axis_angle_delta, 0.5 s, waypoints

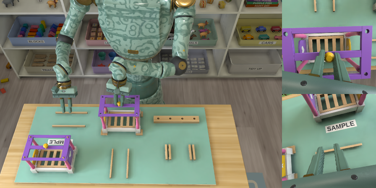R 510 -280 149, 57 9 -82, 14 -99 -1, 23. L 465 -15 202, 27 -3 -96, -12 -99 -1, 19. Base. Camera 1188 224 1273, -59 -11 -80, -15 99 -2

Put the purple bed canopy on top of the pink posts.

right position: 0.0 0.0 0.0
left position: 0.0 0.0 -1.7; gripper: 0.0
base: 0.0 0.0 0.0
